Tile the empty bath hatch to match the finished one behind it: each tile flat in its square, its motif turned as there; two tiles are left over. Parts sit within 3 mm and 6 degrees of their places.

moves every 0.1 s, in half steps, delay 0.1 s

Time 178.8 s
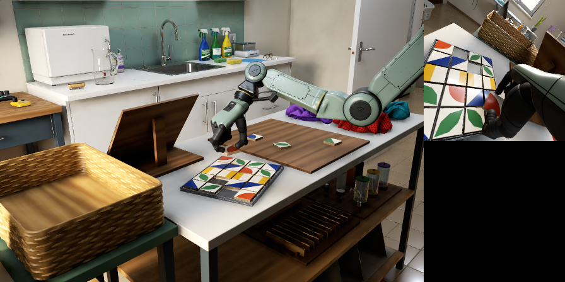C519 R512606537500600500418500443026t522525629i522586631m508554576r487551568e607566516

R481500416500464500500
R479498417500464500500
R482506420498464500500
R483514426498466500500
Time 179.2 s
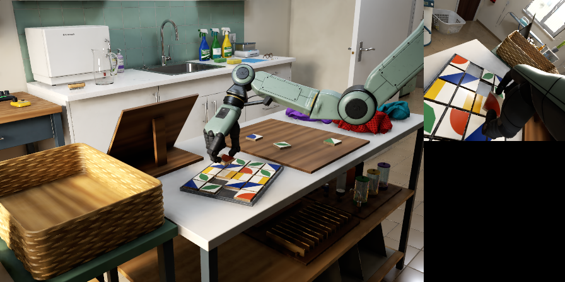C519 R507606518500600501437501422026t522525629i522586631m508554576r487551568e601563511

R486524446500474500500
R493530473500486500500
R498526490498494500500
R502512500
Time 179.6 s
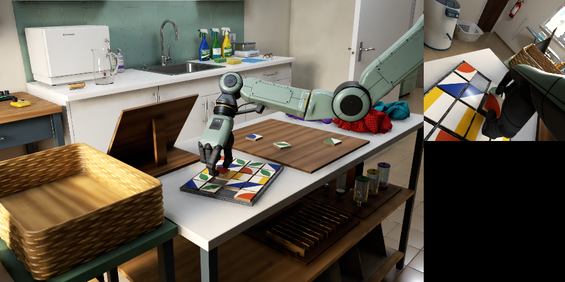C519 R504611506500600501454501411026t522525629i522586631m508554576r487551568e595560508

R500502502
hold
hold
R500506500499500496500
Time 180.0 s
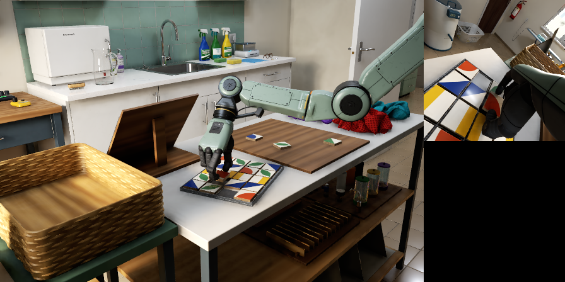C519 R504613505500600500455500411026t522525629i522586631m508554576r487551568e595560508

R500512500496500493500
R498510500496498491500
R499510502496498493500
R500510502
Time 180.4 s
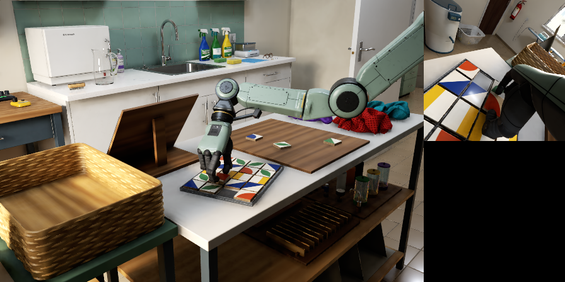C519 R504615505505600498455500411026t522525629i522586631m508554576r487551568e592557509

R500508500500500498500t499505499i502491497
R500504500
hold
hold
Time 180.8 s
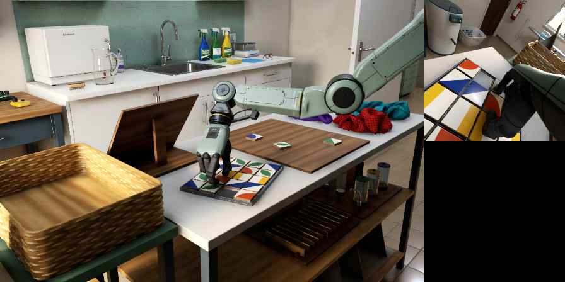C519 R504617505507600497455500410026t522525630i523585631m508554576r487551568e591555510

R502502500t500504499i501494498
Rt500501499i500498499
Rt500499500i500501500
R500500500
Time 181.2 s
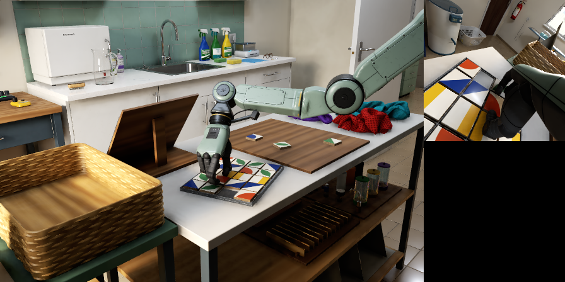C519 R505617505507600497455500410026t522525630i523585631m508554576r487551568e591555510

R500494500t500498500i500501500
R500488500t500498500i500502500
R502472501t500496502i499505501m500499505r500498504
R506458509500502500500t500498501m500498509r500497507
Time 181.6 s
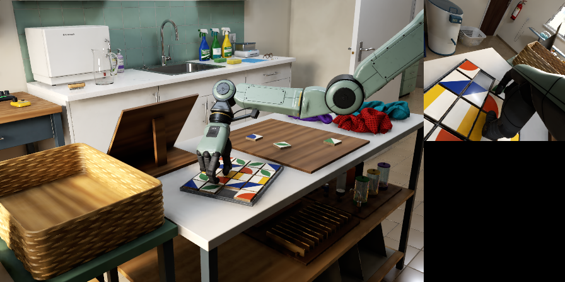C519 R505615505507600497455500410029t521523630i523587631m508554576r487551568e591555509

R527456532500510500500m500498509r500497508
R548464558500518502500t500501499i499501500m500500507r500499507
R560478575500522502500m500500505r500500505
R566492580500522502500
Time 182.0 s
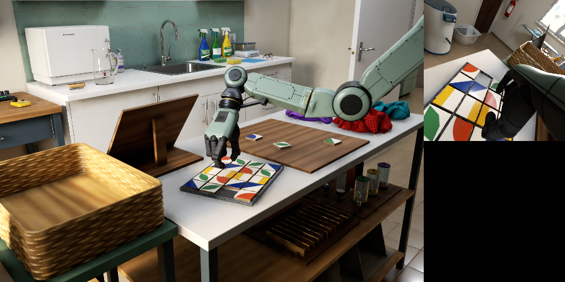C519 R512606515505600497447500415031t521521630i522591632m508553586r487548577e597560511

R566502580500522500500m500500502r500500502
R564502581500522500500
R564500583502522500500
R566500582502522500500m500500501
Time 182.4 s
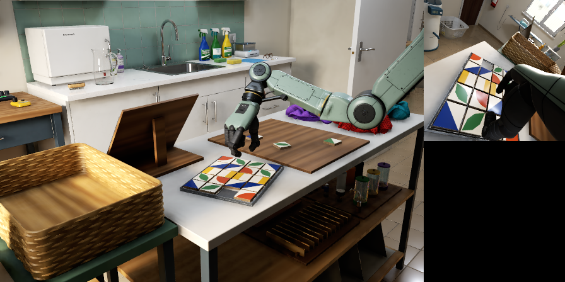C519 R526606533503600496433499426031t521522630i521591632m508553589r487548580e611568516

R566502580502522501500
R566502580502522501500
R566500580502522500500
R564500581504522499500
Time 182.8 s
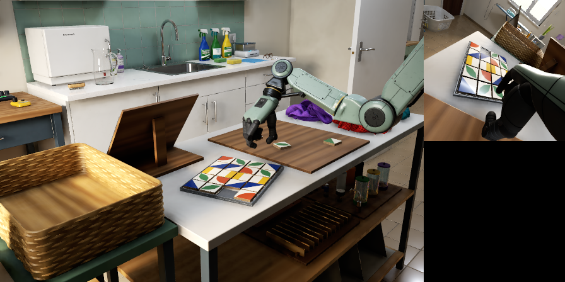C519 R541606551501600497421499439031t521522630i521591632m508552590r487548580e622572519

R564502581504522499500
R564502581502522500500
R561504577502520500500
R554510567504518499500
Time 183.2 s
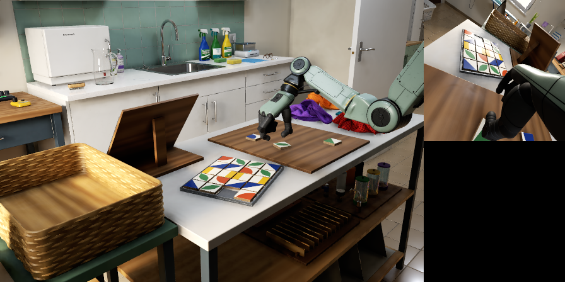C519 R556606569500600498412499453031t521522630i521591632m508552590r487548580e630574523

R536522543504512499500
R516528521502506500500
R506518507
hold
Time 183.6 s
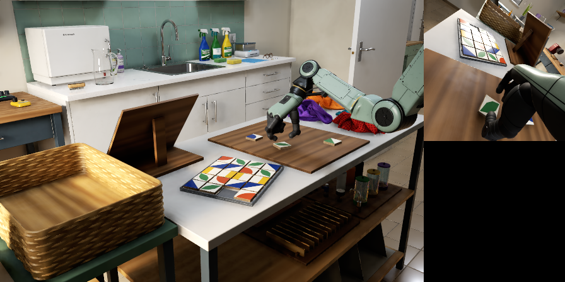C519 R562611577500600500408500460031t521522630i521591632m508552590r487548580e634574525

hold
R500510498
R498520499
R498524499
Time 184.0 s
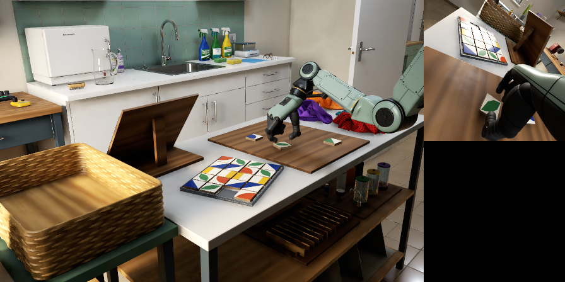C519 R562612577500600500408500460031t521522630i521591632m508552590r487548580e634575524

R500520500
R500516500
R500510500
R500504500
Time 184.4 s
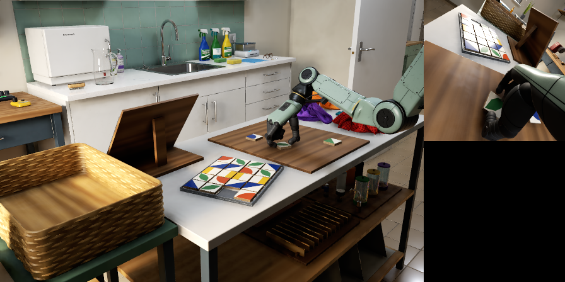C519 R562617577500600500408500460031t521522630i521591632m508552590r487548580e635575524

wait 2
Rt501504499i501496499
Rt501505499i501495499
hold
Ri500496499
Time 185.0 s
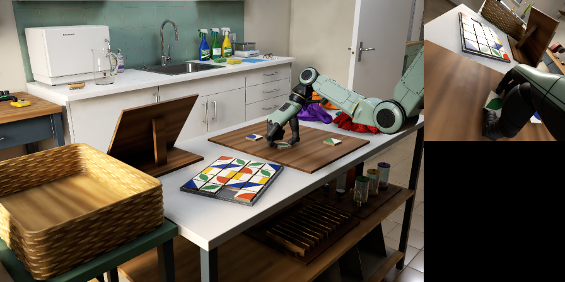C519 R562617577500600500408500460028t522523630i522589631m508552590r487548580e635575523

Rt499499500i500498499
Rt500501500i501496498m500500497r500500498
R500490500m500499496r500500496
R500472500t501504498i501496499
R490458484500504500500t500505498i500495500m500500496r500500496
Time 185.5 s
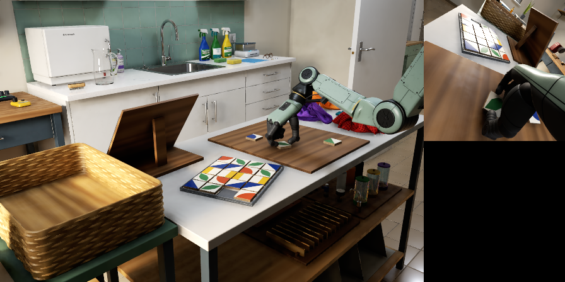C519 R562615577500600500408500460025t522524630i523585630m508552587r487548577e635575524

R474450455500514500500t500505498m500500496r500500497
R459460430500522500500t500505498i501493498m500500496r500500497
R449482414500526500500t500506498i501492497m500500496r500501497
R446496409498526500500m500500496r500501497
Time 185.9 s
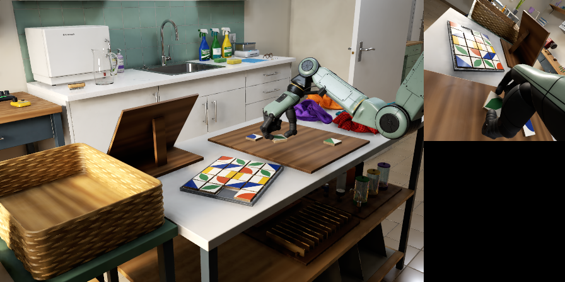C519 R555606566500600501404500472025t522525629i522586631m508552582r487548573e634577518

R446500409498526500500
R446502409500526500500m500501497r500501497
R445500407500524502500
R445500407500524502500
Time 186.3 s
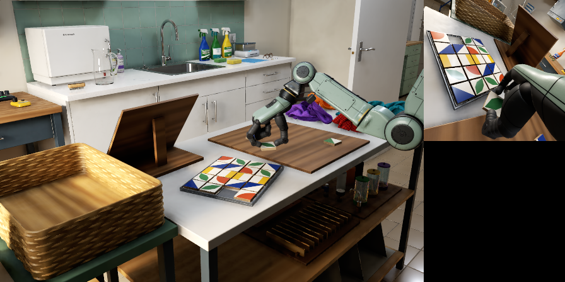C519 R543606545501600500400501492025t522525629i522586631m508553578r487550570e636581506

R446500409500524500500m500501498r500502498
R446500409499524502500
R446500409499526502500
R446500409500526502500
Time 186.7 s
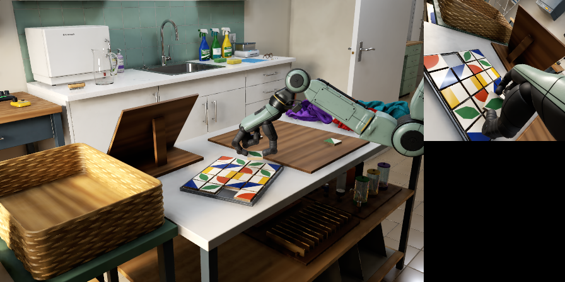C519 R532606527501600500400501509025t522525629i522586631m508554576r487552567e635582497

R446498409500524502500
R445498407498524500500
R446500409498526500500
R449504412500524502500
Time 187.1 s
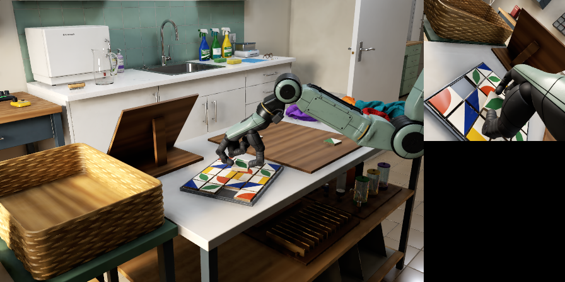C519 R518606504501600500405501531026t522525629i522586631m508554576r487552567e629581491

R452514417500522502500
R464524439500518500500
R482532470500510500500
R494528491499504502500
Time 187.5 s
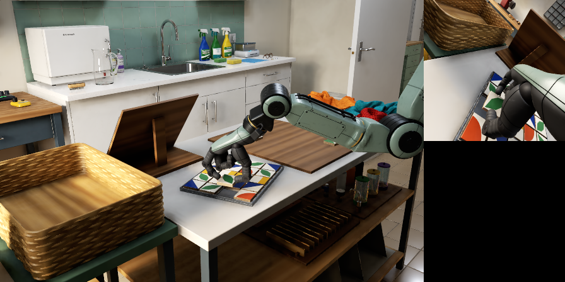C519 R509610488501600501411501545026t522525629i522586631m508554576r487552567e620577484

R500514500
hold
R502498500
hold
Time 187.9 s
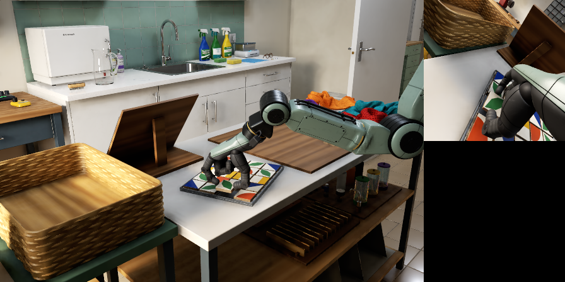C519 R509613488500600500411500546026t522525629i522586631m508554576r487552567e621578484

R500504500
R502510500500498500500
R502512500500496500500
R502512500
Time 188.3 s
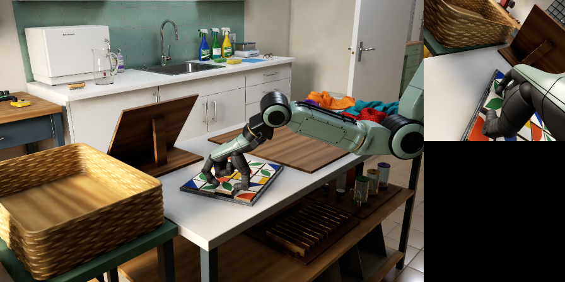C519 R509615488500600500411500545026t522525629i522586631m508554576r487552567e621578484

R502510500
R500508500
R500506500
hold
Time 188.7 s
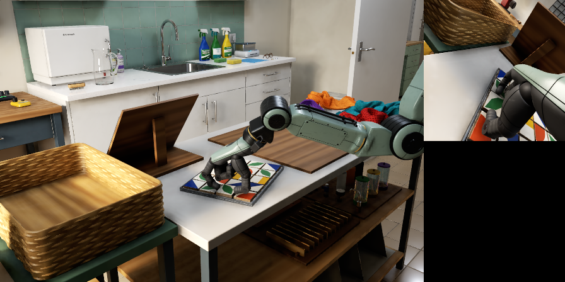C519 R509617488500600500410500545026t522525629i522586631m508554576r487552567e622578484

hold
Rt500504499i501494498
R500502500t500501500i500498500
Rt500499500i500501500
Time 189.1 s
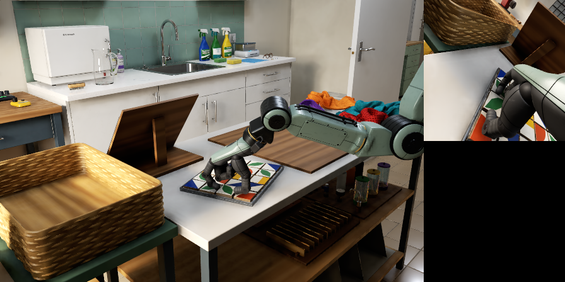C519 R509617488500600500410500545026t522525629i522586631m508554576r487552567e622578484

R502500500
R500494500t500499500i500502500
R500488502t500498500i500502500
R500476502t499496502i499504501m500499505r500498504
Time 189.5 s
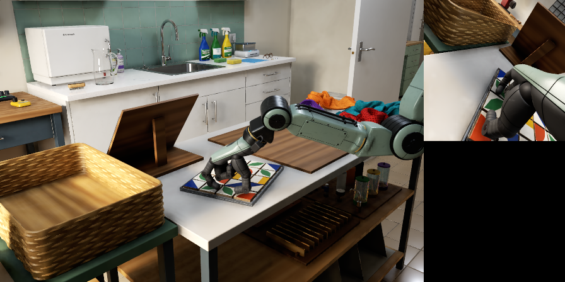C519 R509616488500600500410500545027t522524629i522587631m508554576r487552567e622578484

R503462503t499498501m500499507r500497507
R510444516m500501508r500497509
R519434532m500500507r500498508
R528434546m500500506
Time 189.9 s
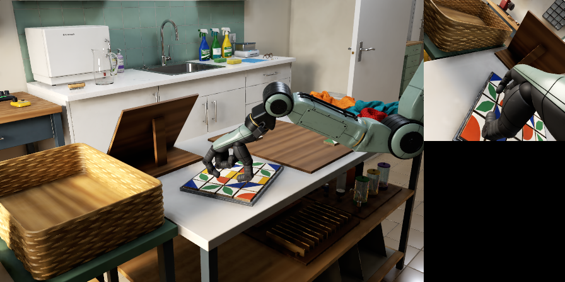C519 R511606490499600500410499544031t521522631i521591632m508554583r487549575e621578484

R537440557m500499505r500500503
R540444562
R539446564
R536450559r500500501
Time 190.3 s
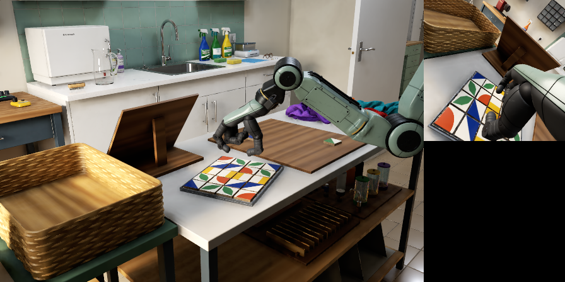C519 R519593503499600500410499545031t521522630i521591632m508553589r487548579e623579488

R532456552
R524466539
R515478525
R507490513
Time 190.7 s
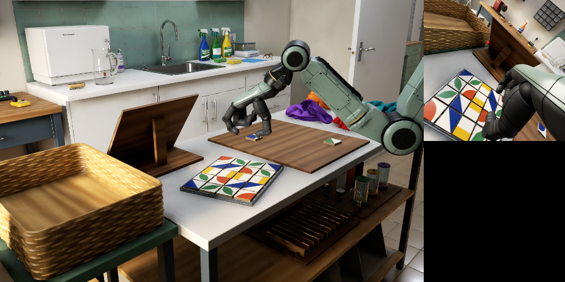C519 R525584513499600500410499544031t521522630i521591632m508553589r487548580e623578492

hold
hold
hold
hold
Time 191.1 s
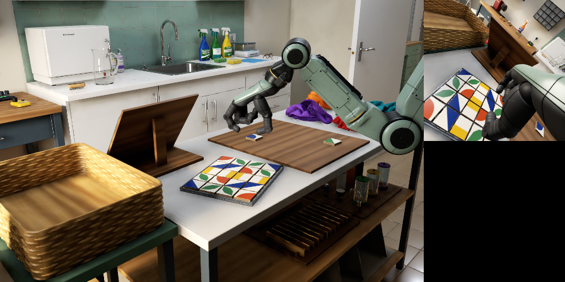C519 R525583514500600500410500545031t521522630i521591632m508553589r487548580e622578493

hold
hold
hold
hold
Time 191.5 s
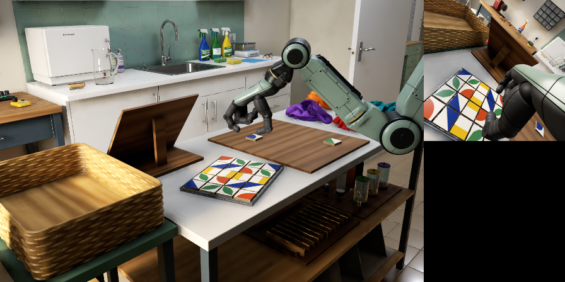C519 R525583514500600500410500545031t521522630i521591632m508553589r487548580e622578493

done
